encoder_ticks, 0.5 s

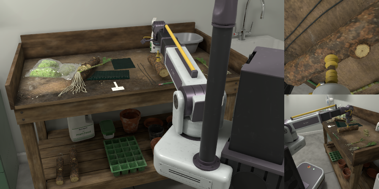R joints 50 100 77 77 0 -100 -70, 455 -476 653, 0 0 -100, 36 -93 0, 0. Torso joints 512. Camera -228 923 1242, 44 -77 -46, -87 -49 -1
2612,3190,77,77,2048,906,1247,0,512

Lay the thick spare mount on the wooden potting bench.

2612,3171,76,76,2047,925,1248,0,512
